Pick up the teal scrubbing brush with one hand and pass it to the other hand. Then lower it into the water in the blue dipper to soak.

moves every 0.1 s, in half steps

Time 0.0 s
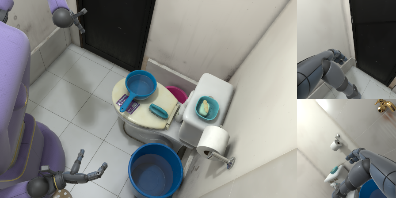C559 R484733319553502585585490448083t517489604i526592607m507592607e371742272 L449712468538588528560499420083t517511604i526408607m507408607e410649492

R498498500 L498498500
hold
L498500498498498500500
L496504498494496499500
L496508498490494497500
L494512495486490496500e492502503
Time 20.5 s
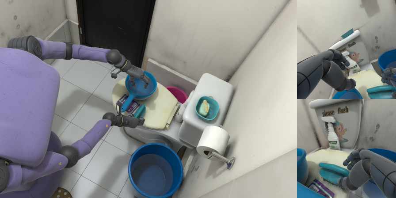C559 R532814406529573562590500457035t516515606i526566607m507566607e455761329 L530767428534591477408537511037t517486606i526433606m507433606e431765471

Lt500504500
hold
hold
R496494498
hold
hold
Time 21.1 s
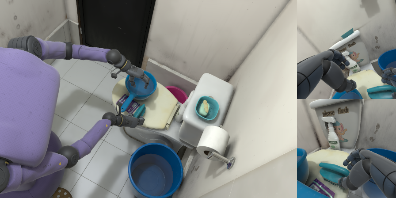C559 R531814406529573562590500457035t516515606i526566607m507566607e455762329 L530767428534591477408537511044t517490606i526430607m507430607e431765471

hold
Rt501507500i500495500m500495500
hold
Rt500507500i500495500m500495500
Rt500505500i500495500m500495500
Rt500504500i500495500m500495500
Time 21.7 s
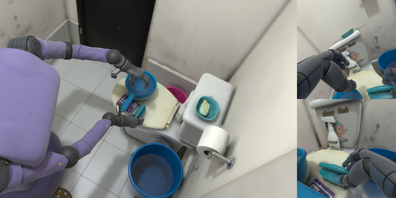C559 R531814406529573562590500457021t517523606i526559607m507559607e455762329 L530767428534591477408537511044t517490606i526430607m507430607e431765471

Rt500504500i500495500m500495500
Rt500505500i500495500m500495500
Rt500505500i500495500m500495500
Rt500500499i500499500m500495500
Rt500507498i500496498m500497499
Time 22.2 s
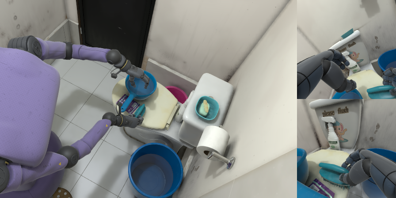C559 R531814406529573562590500457013t517526606i526554607m507554607e455762329 L530767428534591477408537511044t517490606i526430607m507430607e431765471

Rt502520493i500488494m500493497
Rt504531486i500481490m500489495
Rt504534483i500478488m500488494
Rm500488495
Rt505532484
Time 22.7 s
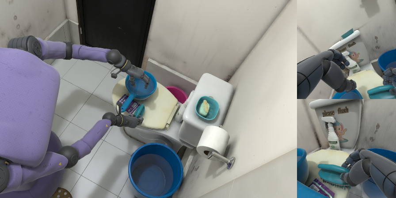C559 R531814406529573562590500457009t516528605i526553606m507553606e455762329 L530767428534591477408537511044t517490606i526430607m507430607e431765471

hold
hold
hold
R496488498
R496480496e509498489
R496472496e514496483
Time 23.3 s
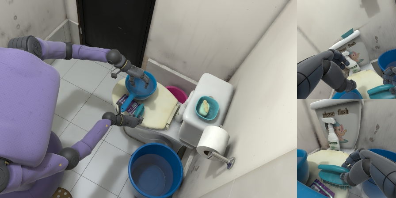C559 R531812406529573562590500457009t516528605i526553606m507553606e455762327 L530767428534591477408537511044t517490606i526430607m507430607e431765471

R496468496e514496483
R494468495e514498483
R496472496e513496487
R496482496
hold
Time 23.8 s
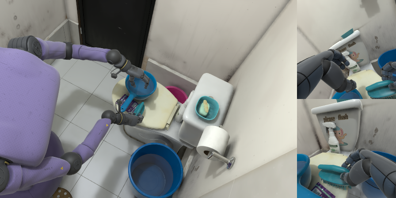C559 R530806405529573562590500457009t516528605i526553606m507553606e459762323 L530767428534591477408537511044t517490606i526430607m507430607e431765471

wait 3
R498496500
R500496500
R500496500
hold
hold
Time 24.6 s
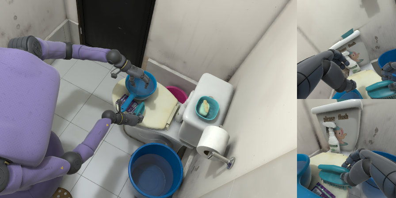C559 R531806405529573562590500457009t516528605i526553606m507553606e459762323 L530767428534591477408537511044t517490606i526430607m507430607e431765471

hold
R496482496502498500500e511494489 L495500489
R495468491504496498500e523492472 L493504477500502498500
R491460487504494498500e529490459 L489508469498502498500
R488458485504490498500e529488455 L488508466498502498500
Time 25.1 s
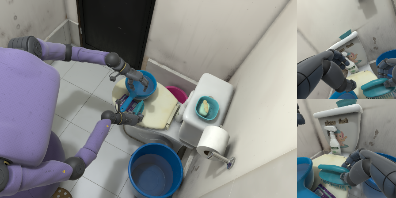C559 R529800404527571564592500461009t516528605i526553606m507553606e463760317 L529768424534591476408538512044t517490606i526430607m507430607e431767469

R488454483506488499500e532484449 L486510466498504498500
R486454478508488497500e532480447 L486510464498504498500
R482460478508488497500e528480447 L490512467
R482462478506488499500e520486452 L493514471498502498500
R484470480506490499500e510494461 L495518475
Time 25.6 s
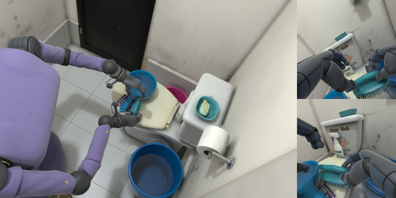C559 R526790398521567571596501471009t516528605i526553606m507553606e470756303 L526773415535590474409540514044t517490606i526430607m507430607e429771465

R488476483504492498500 L496516479
R493484491 L500512484
L501512488
R498496498
L498498496
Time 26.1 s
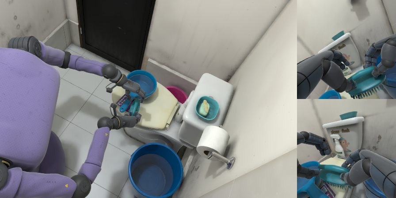C559 R524788397520566573596501473009t516528605i526553606m507553606e471755299 L527776412535590473409540513044t517490606i526430607m507430607e428773462

L498496498
Rt506531484
L498498500t500496500i500504500m500504500
L498506496502498500500t500491499i500506499m500503499
L499516494502496500500t500497500i500503500m500503500
L499522492t501489499i500507499m500504500
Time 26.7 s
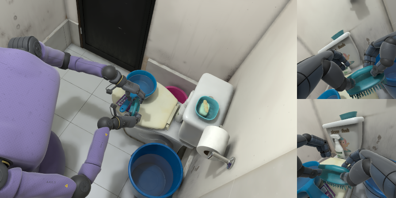C559 R525788397520566573596501473009t517529605i526553606m507553606e471755299 L527778412536590475409540512035t517484605i526434606m507434606e428774461

L501522492500498500500t500502500i500500501m500500501
L503518494
L503512494i500498500m500498500
L502504496
hold
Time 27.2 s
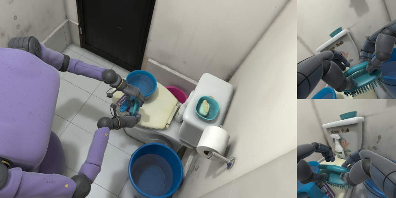C559 R525788397520566573596501473009t517529605i526553606m507553606e471755299 L528783410536590475409540511036t517485605i526434607m507434607e427776458

hold
hold
Lt500495500i500505500m500505500
hold
Lt500495500i500505500m500505500
Lt500496500i500505500m500505500
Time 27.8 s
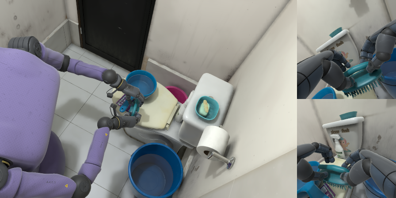C559 R525788397520566573596501473009t517529605i526553606m507553606e471755299 L528783410536590475409540512026t517481605i526439606m507439606e427776458

Lt500497500i500505500m500505500
Lt500497500i500505500m500505500
Lt500497500i500505500m500505500
Lt500496500i500505500m500505500
Lt500496500i500505500m500505500
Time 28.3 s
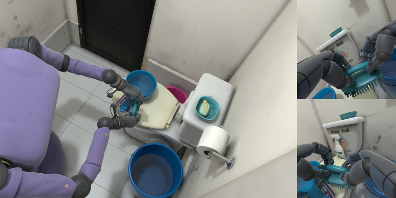C559 R525788397520566573596501473009t517529605i526553606m507553606e471755299 L528783410536590475409540512016t517477605i526446606m507446606e427776458

Lt500496500i500505500m500505500
Rt506531485i500478487m500487494 Lt500501500i500505500m500499500
Lt500499500i500501500m500501500
Lt501486496i500508496m500505498
Lt503473490i500516492m500509496
Lt504466484i500522487m500512494
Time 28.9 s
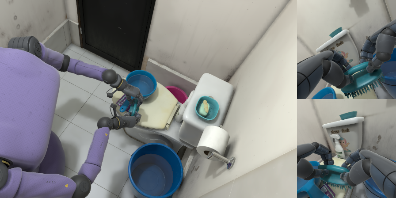C559 R525788397520566573596501473009t517529605i526553606m507553606e471755299 L528783410536590475409540512010t517475605i526449606m507449607e427776458

Lt504468485m500512494
Li500522487m500513494
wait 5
Rt503516494i500488494m500493497
Rt499500500i500499500m500499500
Rt500498500i500502500m500502500
Rt500496500i500504500m500504500
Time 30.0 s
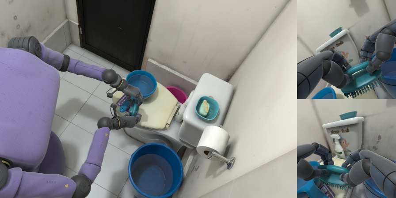C559 R525788397520566573596501473014t516526605i526556607m507556607e471755299 L528783410536590475409540512009t517474605i526449606m507449606e427776459

Rt501489500i500510500m500510500
Rt501477500i500523499m500523499
Rt500469500i500530500m500529500
Rt500474499i500527499m500527499
Rt500482498
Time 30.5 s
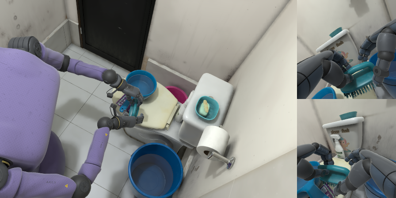C559 R525788397520566573596501473078t517495606i526588607m507588607e471755299 L528783410536590475409540512009t517474605i526449606m507449606e427776458

hold
Ri500502500m500502500
hold
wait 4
R497490492
R492478479
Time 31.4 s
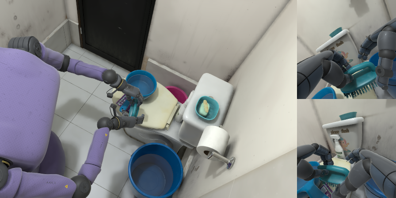C559 R524787396520566573596501473083t517489604i526592606m507592606e471755298 L528783410536590475409540512009t517474605i526449606m507449606e427776458

R488466462
R482458448502502500500e506490444
R473456437502504500500e503490436
R464462429500506500500e495496433
R460468425498510500500e487502434 L499492508500498498500
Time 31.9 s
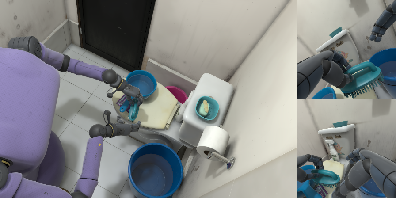C559 R519778382522566572596501470083t517489604i526592606m507592606e471754283 L528783410536590475409540512009t517474605i526449606m507449606e427776458

R458474425498512500500e483502436 L501484524
R456474425500512500500e481500437 L501478542500496500500
R454476424500512500500e479500437 L504472557500494500500
R456476425500512500500e478498441 L506476569500492500500
R460476429498510500500e476494443 L511480578500492500500
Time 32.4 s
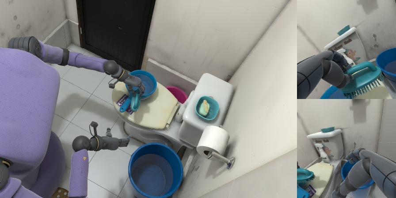C559 R506772359531566568591500459083t517489604i526592606m507592606e466754266 L529778425538590477409540507009t517474605i526449606m507449606e426772465

R463478437498508500500e477494451 L511488582500492500500
R470482448500508500500e480494462 L513494582500492500500
R480490466500506502500 L513502582500490500500
R490494485 L515500582500490500500
R496496498500500500500 L513500578500492500500
